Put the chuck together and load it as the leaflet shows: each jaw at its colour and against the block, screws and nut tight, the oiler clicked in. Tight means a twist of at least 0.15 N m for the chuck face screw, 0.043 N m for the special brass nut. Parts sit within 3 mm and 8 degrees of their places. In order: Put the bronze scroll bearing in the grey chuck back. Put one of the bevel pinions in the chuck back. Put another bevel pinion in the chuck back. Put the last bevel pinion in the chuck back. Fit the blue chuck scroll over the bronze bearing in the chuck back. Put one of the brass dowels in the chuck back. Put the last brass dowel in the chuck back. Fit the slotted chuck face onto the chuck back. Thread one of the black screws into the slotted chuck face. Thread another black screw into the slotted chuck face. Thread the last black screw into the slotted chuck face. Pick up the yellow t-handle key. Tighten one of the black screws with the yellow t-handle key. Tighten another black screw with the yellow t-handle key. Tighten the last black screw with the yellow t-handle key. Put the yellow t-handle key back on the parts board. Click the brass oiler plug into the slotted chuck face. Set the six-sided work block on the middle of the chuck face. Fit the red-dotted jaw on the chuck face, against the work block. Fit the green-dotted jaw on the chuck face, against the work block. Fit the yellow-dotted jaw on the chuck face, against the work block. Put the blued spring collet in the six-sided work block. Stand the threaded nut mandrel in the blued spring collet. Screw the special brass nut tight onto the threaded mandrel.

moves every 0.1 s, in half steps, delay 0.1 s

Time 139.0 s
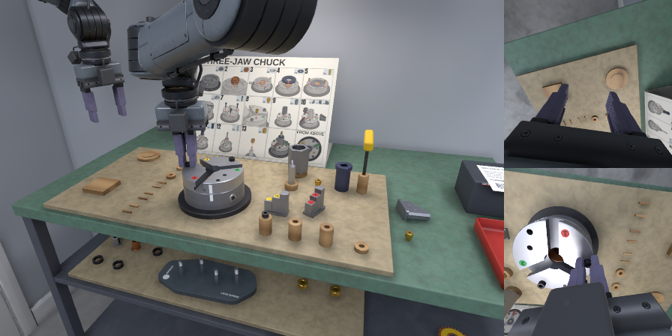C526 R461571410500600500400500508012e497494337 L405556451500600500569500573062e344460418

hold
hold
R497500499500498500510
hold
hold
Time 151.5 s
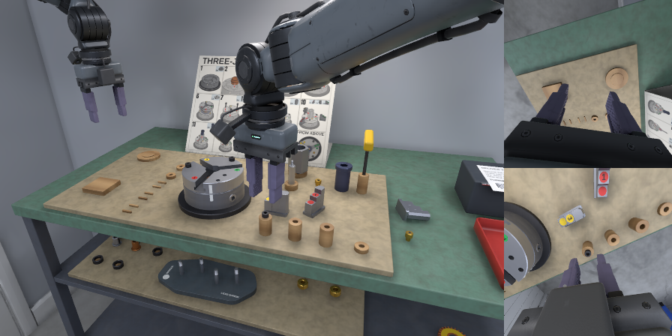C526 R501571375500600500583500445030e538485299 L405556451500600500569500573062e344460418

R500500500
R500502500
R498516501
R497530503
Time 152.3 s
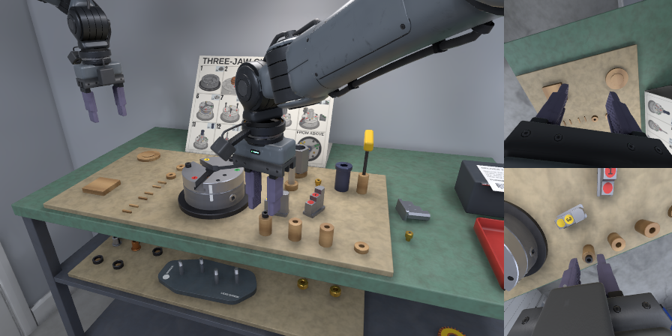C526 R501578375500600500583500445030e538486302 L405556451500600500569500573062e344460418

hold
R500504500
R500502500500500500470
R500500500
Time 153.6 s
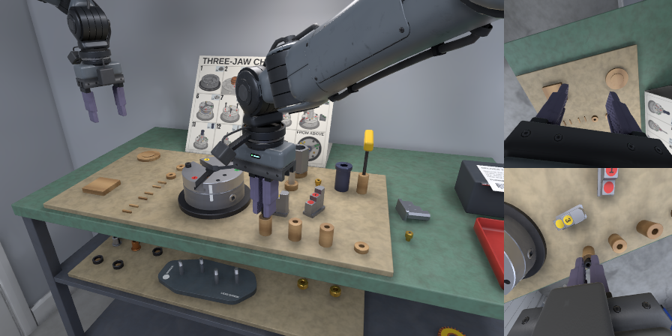C526 R501576375500600500583500445012e538486301 L405556451500600500569500573062e344460418

R500448500500496500500
R497456503500476500500
R494466506500452500500
R489476510500424500500
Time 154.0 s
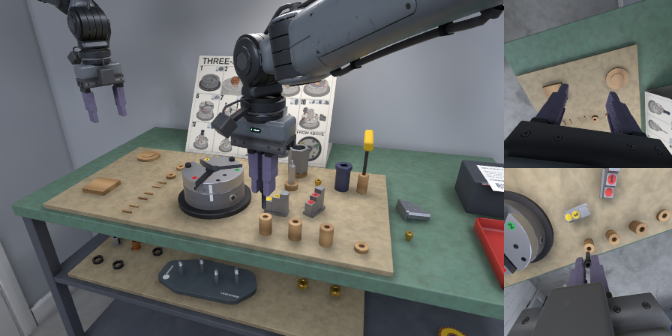C526 R500566376500600501592500461012e538485299 L405556451500600500569500573062e344460418

R487486511498402501500
R485490512498390501500
R483490512500388500500
R483490512500388500500
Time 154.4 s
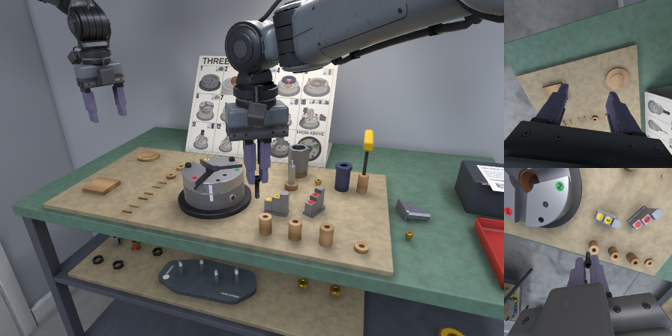C526 R497563378500600500592500540012e540487305 L404556451500600500569500573062e344460418

R483490512499390498500
R481492513500390500500e487520549
R484494514498388501500e483520548
R482496515497388499500e473514531
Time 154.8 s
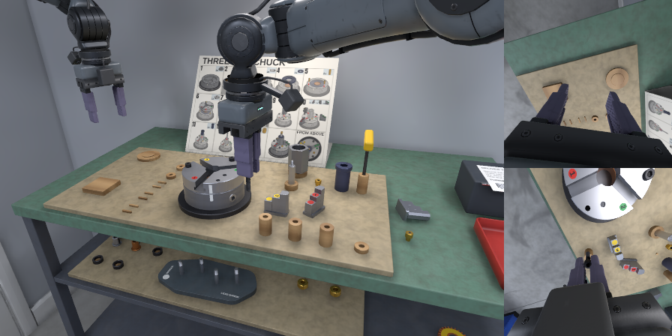C526 R493561381500600500529500596012e538491316 L405556451500600500569500573062e344460418

R476498515500388500500e469510515
R476498515500388500500e475510513
R480496515500388500500e477508512
R478496516500388500500e479506514
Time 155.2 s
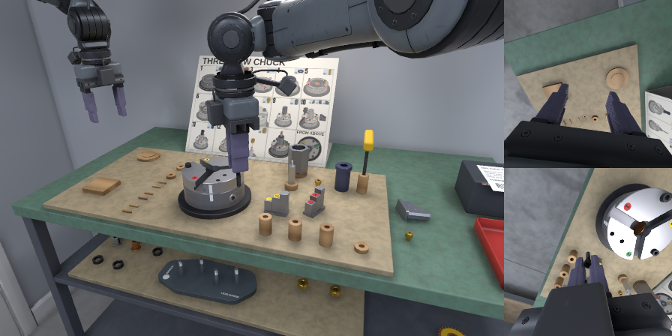C526 R488561385500600500446500584012e532493319 L405556451500600500569500573062e344460418

R480498515500388500500e481506513
R481498517500388500500e484506516
R480498515500388500500e487506517
R480500515500386500500e487506517
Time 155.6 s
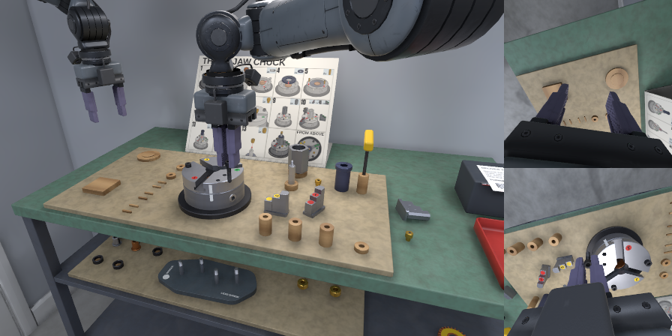C526 R484561388500600500401500515012e528494322 L405556451500600500569500573062e344459418

R482500515500386500500e490506519
R483500517501388502500e490504520
R483502517501392502500e490504519
R483502512500406500500e491504516
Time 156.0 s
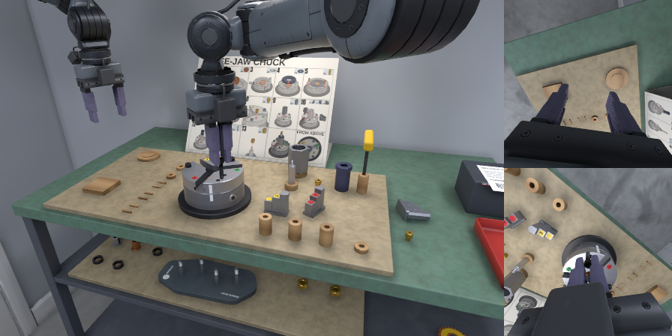C526 R480561392500600500424500435012e525495327 L405556451500600500569500573062e344460418

R488500508500426500500e491502518
R494498506500458500500e496500512
R499500503500486500500e499500504
hold
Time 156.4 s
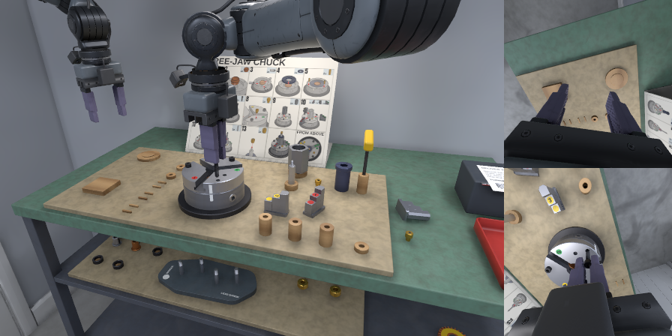C526 R478561393500600500452500412012e524496329 L405556451500600500569500573062e344459418

hold
R501504502500500500500
R501510502
R503510501
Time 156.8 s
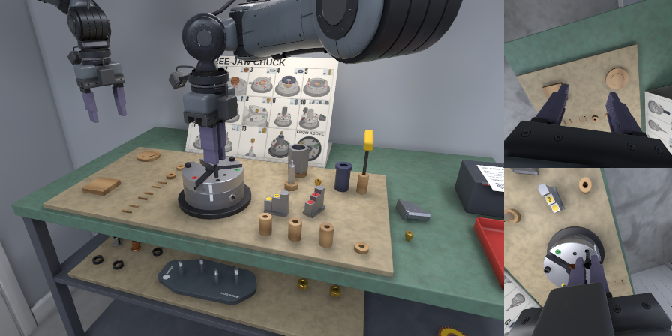C526 R478562393500600500452500412012e525496330 L405556451500600500569500573062e344460418

R502508499
R500506500
R500506500
hold
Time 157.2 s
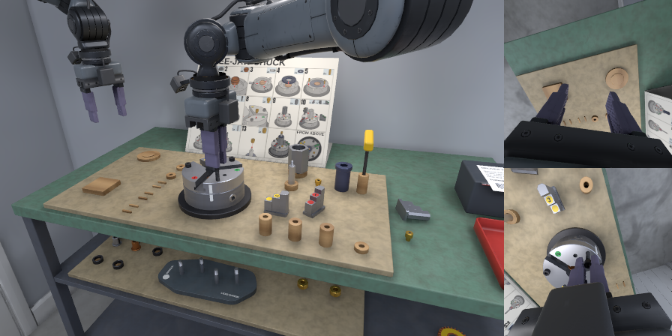C526 R478563393500600500452500412012e528495332 L405556451500600500569500573062e344460418

hold
hold
R500516500
R500530500
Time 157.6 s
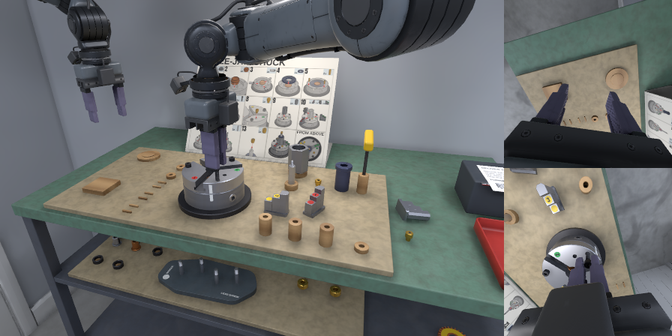C526 R478564393500600500452500412012e529495332 L405556451500600500569500573062e344460418

R501530502
R500524500
R500514500
R500504500
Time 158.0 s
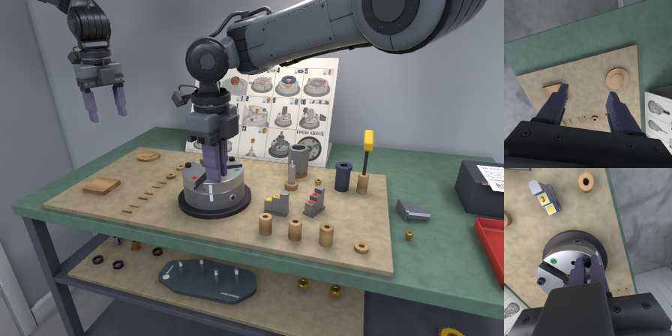C526 R478570393500600500452500412012e536494338 L405556451500600500569500573062e344460418

hold
hold
R500502500500528500500
R500502500500560500500
R498502501500586500500
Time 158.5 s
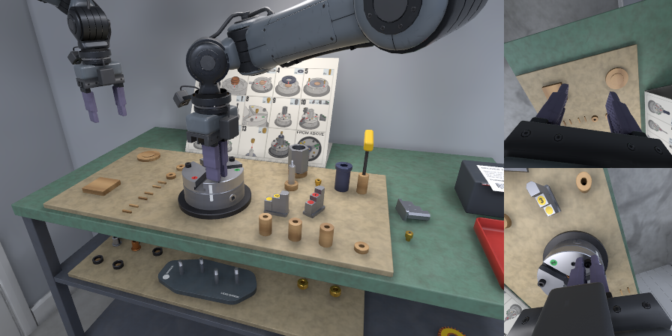C526 R478570393500600500439500421012e535494336 L405556451500600500569500573062e344460418

R497502499500604500500e480504450
R497502499500614500500
R497502499500616500500
R497502499500616500500
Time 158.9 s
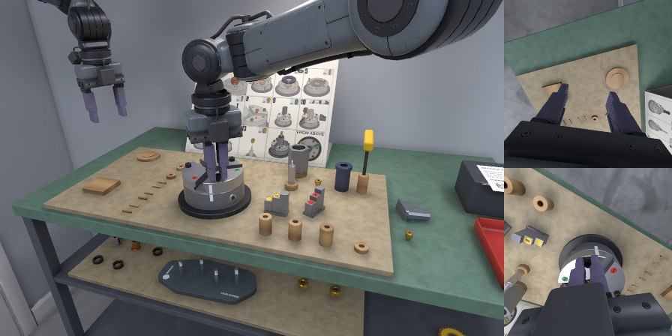C526 R478570394500600500401500487012e532494327 L405556451500600500569500573062e344460418

R497502499501616502500
R497502499501616502500
R496502499499616503500
R496502499499618503500
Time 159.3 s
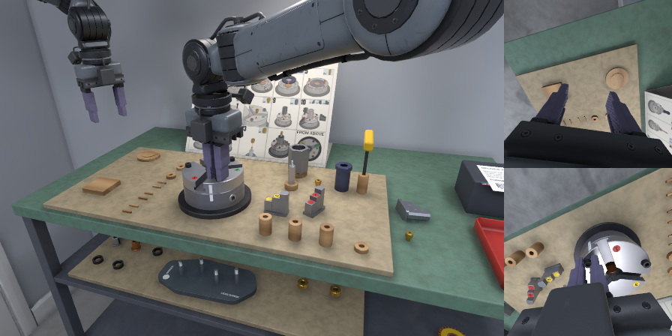C526 R479570393501600500427500568012e528494321 L405556451500600500569500573062e344460418

R496502499500618500500
R496502499500616500500
R494502500501616502500e466500488
R494502500501616502500
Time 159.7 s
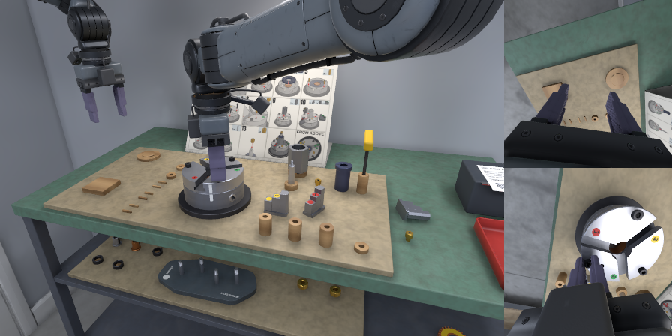C526 R479570393501600500495500600012e526494320 L405556451500600500569500573062e344460418

R494502500501616502500
R494502502501616502500
R494502502501616502500
R494502502501616502500
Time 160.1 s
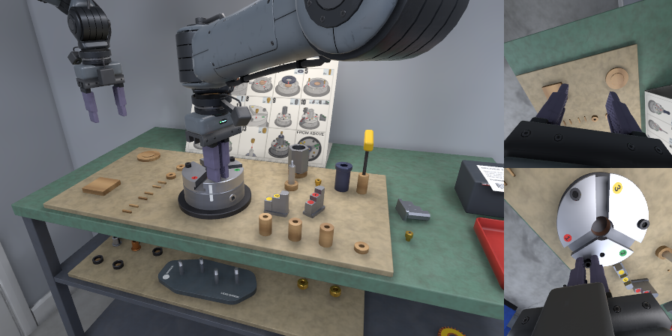C526 R479570393501600499581500559012e517494319 L405556451500600500569500573062e344460418

R495502504501616502500e431496497
R497502503503616501500
R497502503503616501500
R497502503501616502500
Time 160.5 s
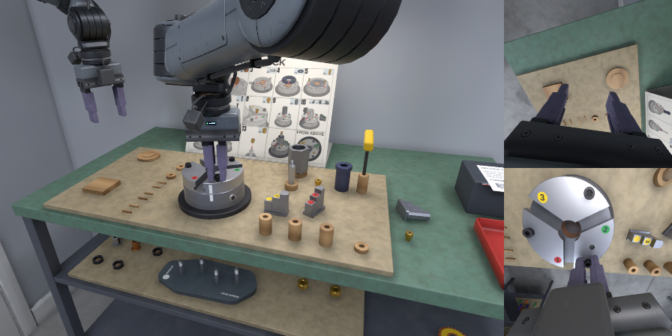C526 R478570393500600500597500476012e502493318 L405556451500600500569500573062e344460418

R497502503501616502500e425482497
R499502503500618500500e467492497
R499502503500616500500e489496498
R498502501500616500500e497498497
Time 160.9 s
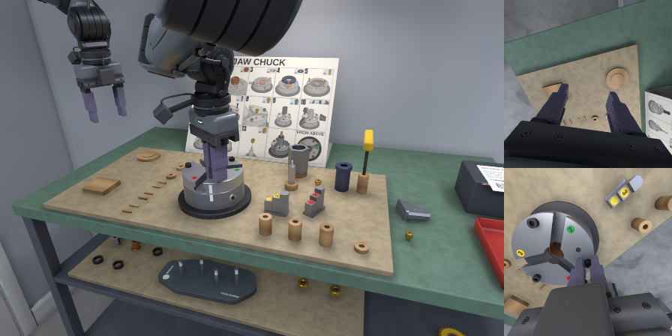C526 R478570393500600500552499415012e493491318 L405556451500600500569500573062e344460418

R500502500500616500500e497498497
R500502500500616500500e497500497
R500502500500616500500e503500497
R499502498500616500500e499500496
